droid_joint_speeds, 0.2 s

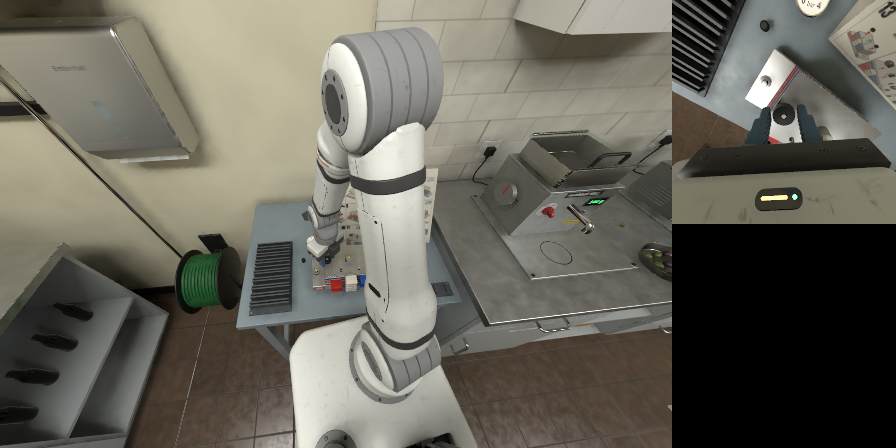R joints -12 19 141 0 21 159, 380 70 972, -1 0 -100, 54 -84 0, 35. Torso joints 594. Base. Camera -2 132 1620, 62 -15 -77, -23 -97 0

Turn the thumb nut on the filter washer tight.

[0.01, 0.02, -0.02, -0.02, 0.04, -2.24, 0.68, 0.000, 0.000, 0.000, 0.00]
